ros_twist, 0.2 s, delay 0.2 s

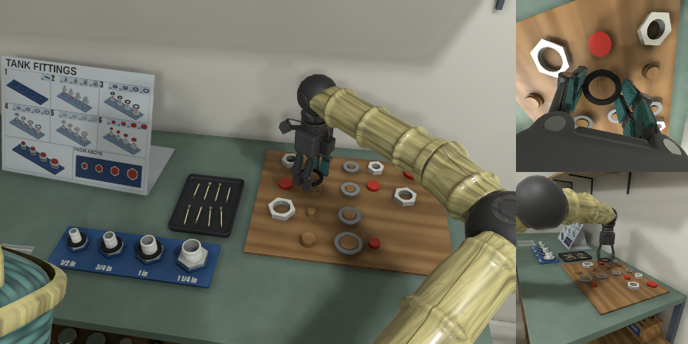R 842 -259 66, 0 0 -100, 84 -55 0, 59. Base. Camera -39 -262 869, 73 11 -67, 14 -99 -1

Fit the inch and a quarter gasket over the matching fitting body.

twist: {linear: {x: -0.153, y: 0.144, z: 0.024}, angular: {x: -0.01, y: -0.01, z: -0.62}}
gripper: {position: 0.058}
cmd_vel: {linear: {x: 0.000, y: 0.000}, angular: {z: 0.00}}
